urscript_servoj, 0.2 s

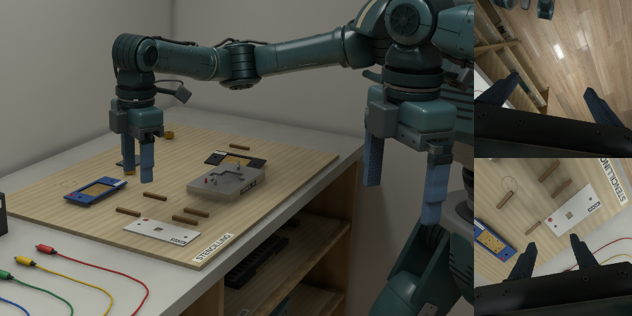R joints 68 41 -58 83 71 -104 22, 533 -266 116, 0 0 -100, -22 97 0, 56. L joints 117 63 -96 126 -69 97 -116, 342 238 246, 0 0 -100, 0 100 0, 110. Torso joints 411. Base. Camera 819 887 567, -36 -87 -34, -93 37 2
servoj([1.1885, 0.7108, -1.0078, 1.4479, 1.2376, -1.8224, 0.3875]) # right
rq_move(125) # right
servoj([2.0473, 1.0957, -1.6785, 2.1922, -1.2080, 1.7002, -2.0318]) # left
rq_move(0) # left
set_torso([0.411])
set_base([0.000, 0.000, 0.0000])

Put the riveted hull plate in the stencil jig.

servoj([1.1512, 0.8453, -0.9845, 1.4634, 1.2570, -1.7967, 0.2063]) # right
servoj([2.0470, 1.0957, -1.6790, 2.1924, -1.2089, 1.7002, -2.0317]) # left
set_base([0.000, 0.000, 0.0002])
